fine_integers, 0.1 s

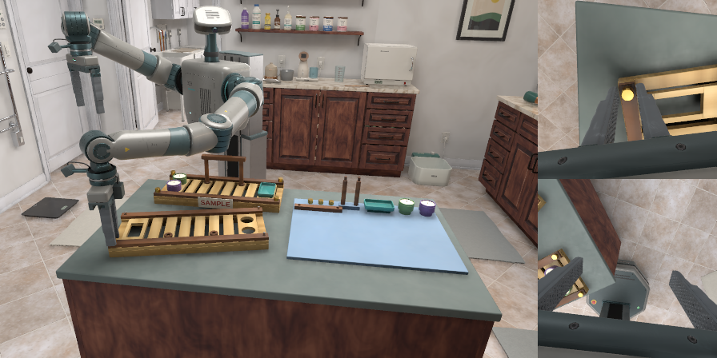R 603 1 318, 0 0 -100, 0 -100 0, 128. L 785 407 57, 0 0 -100, -67 -74 0, 27. Base. Camera 1192 1304 636, -70 -59 -40, -66 75 2
60317,146,31755,31394,-9,-38,12800,78457,40661,5726,-29309,11255,-35,2677,0,0,0

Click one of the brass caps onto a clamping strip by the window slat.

60274,149,31772,31388,-8,-17,12800,78420,40650,5881,-29323,11273,-22,3166,-5,3,-3
